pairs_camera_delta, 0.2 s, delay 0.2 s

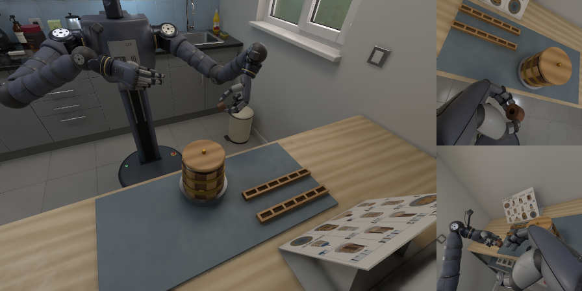R -217 -247 715, 75 -7 66, 58 56 -60, 48, tips 15 15 124, 24 78 126, 6 78 125, -10 40 66, -21 39 60. L 26 -157 789, -86 46 21, -49 -87 -10, 24, tips 17 -26 124, 24 -67 125, 6 -64 125, -10 -42 57, -22 -41 52. Base. Camera 1530, 5 -74 -67

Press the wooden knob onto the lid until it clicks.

R: position x=+27 y=-2 z=-8 rotation rx=-1.3 ry=+1.7 rz=-4.9 grip=+1 thumb thumb_x=+0 thumb_y=+0 thumb_z=+0 index index_x=+0 index_y=+1 index_z=+0 middle middle_x=+0 middle_y=+0 middle_z=+0 ring ring_x=+0 ring_y=+0 ring_z=+0 little little_x=+1 little_y=+0 little_z=+0 | L: position x=-58 y=-51 z=-19 rotation rx=+4.6 ry=-24.6 rz=+7.8 grip=-14 thumb thumb_x=+1 thumb_y=-8 thumb_z=-2 index index_x=-1 index_y=+5 index_z=-1 middle middle_x=+0 middle_y=+3 middle_z=-2 ring ring_x=+0 ring_y=+0 ring_z=+1 little little_x=+0 little_y=+0 little_z=+0 | base forward=+0 left=+0 turn_left=+0.0
